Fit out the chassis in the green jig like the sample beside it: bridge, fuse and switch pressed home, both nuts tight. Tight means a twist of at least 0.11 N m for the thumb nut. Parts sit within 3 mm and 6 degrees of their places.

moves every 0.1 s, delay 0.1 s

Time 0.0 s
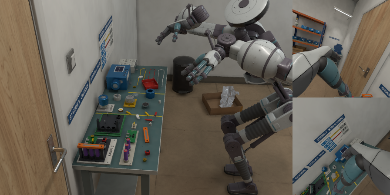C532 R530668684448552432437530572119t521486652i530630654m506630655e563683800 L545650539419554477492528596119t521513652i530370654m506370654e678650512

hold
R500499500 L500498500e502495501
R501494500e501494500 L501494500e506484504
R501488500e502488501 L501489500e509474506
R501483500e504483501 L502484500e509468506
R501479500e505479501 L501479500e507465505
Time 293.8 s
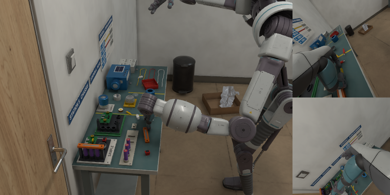C532 R519610648448552432437530571119t521486652i530630654m506630655e570621768 L503749587493600506504506400013t524465633i526419635m509445592e609716532

L502490499500490506500t501490496i502509496m500500498
L503496500500485508500t500498500i500501500m499500500
L503497500500483509500t501496499i501505499m500500499
L503498500499483510500t499505502i499497502m500500501
L503498500498483510500t499502501
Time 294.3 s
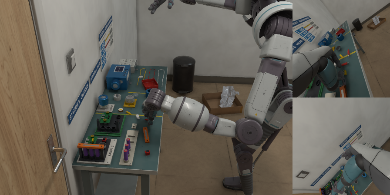C532 R519610648448552432437530571119t521486652i530630654m506630655e570621768 L503744587482598503522507403005t525460632i527424634m508446592e618719532

L501498500498482510500
L502499500497482510500e531516515
L502499500497483510500
L502498501496483510500
L501498501495482509500
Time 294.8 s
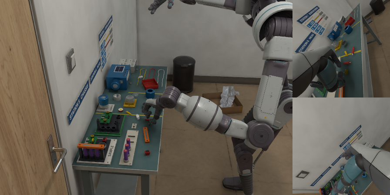C532 R519610648448552432437530571119t521486652i530630654m506630655e570621768 L503743586468594493546509412008t524462633i526422635m509445593e633727537

L501499501494482509500
L501499501494482509500e522517539
L501500502493483508500
L501500502493482508500
L501500501492482508500e514511537
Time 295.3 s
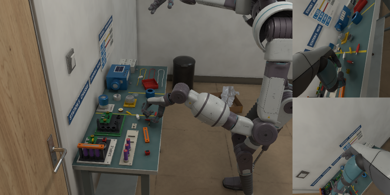C532 R519610648448552432437530571119t521486652i530630654m506630655e570621768 L503742586459587472571512431008t524462633i526422635m509445593e644734553

L501501502492482507500e509506523
L499500502491482506500e501502510
L499500502491482506500e496501506
L499501502491483506500e493501504
L499501502491483505500e490501508
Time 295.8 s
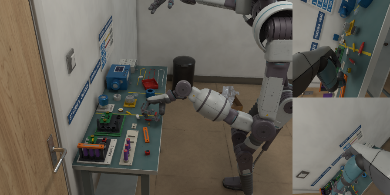C532 R519610648448552432437530571119t521486652i530630654m506630655e570620768 L503741585462577449588514454008t524462633i526422635m509445593e647737564

L498501501491482504500e485500510
L498502502490482504500e479499506
L498503501490483503500e475497501
L498502501491484503500e476498506
L498501501492485502500e477498509
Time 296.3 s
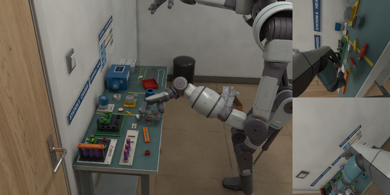C532 R519610648448552432437530571119t521486652i530630654m506630655e570621768 L503741584475564428597516480008t524462633i526422635m509445593e639737566

L499503502493488501500e480498506
L499501501495492500500e483497501
L499501500498496500500
hold
hold
